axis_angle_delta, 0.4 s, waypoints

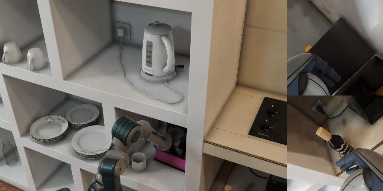R 462 7 101, -37 90 -24, 84 21 -50, 93, tips 15 -10 122, 21 103 119, 4 105 123, -13 105 119, -28 101 98. L 574 432 120, 30 26 -92, -82 -42 -39, 35, tips 15 -23 122, 23 -73 123, 6 -72 123, -9 -31 78, -19 -32 70. Camera -193 -733 1360, 36 74 -56, 89 -46 -3

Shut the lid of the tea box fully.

right position: 0.0 0.0 0.0
left position: 0.6 0.3 3.8; rotation: 0.27 -0.96 -0.09 15.6; gripper: 4.5; thumb: 0.0 0.5 0.0; index: 0.0 -0.5 0.0; middle: 0.0 -0.5 0.0; ring: 0.0 0.0 0.0; little: 0.0 0.0 0.0
